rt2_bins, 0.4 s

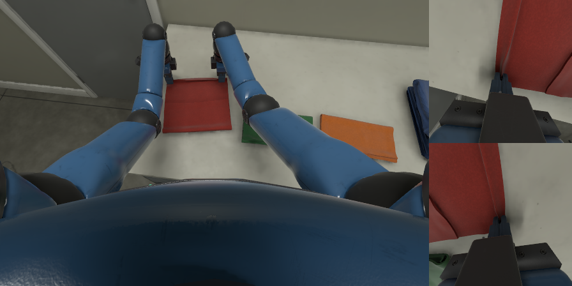R 662 -33 837, 1 0 -100, 100 5 1, 5. L 651 198 839, 1 0 -100, -100 -4 -1, 4. Base. Head 0 69. Camera 86 0 1524, 36 0 -93, 0 -100 0

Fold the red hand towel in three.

0 115 128 156 128 111 129 255 114 127 156 129 111 128 255 128 128 128 128 128
